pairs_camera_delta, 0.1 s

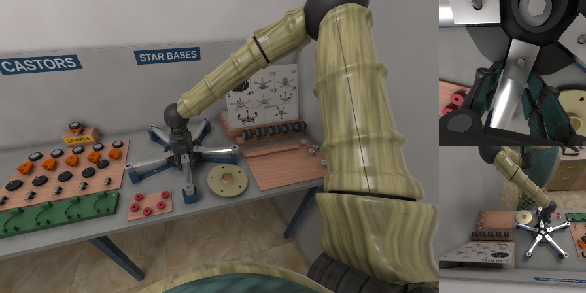R -145 70 753, 0 75 66, 97 -16 18, 42. Base. Head -24 42. Camera 624, 0 -75 -66

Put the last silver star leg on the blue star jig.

position x=+0 y=+1 z=+1 rotation rx=-0.1 ry=+0.0 rz=+0.0 grip=+4 | base forward=+0 left=+0 turn_left=+0.0 | head pan=+0.1 tilt=+0.0
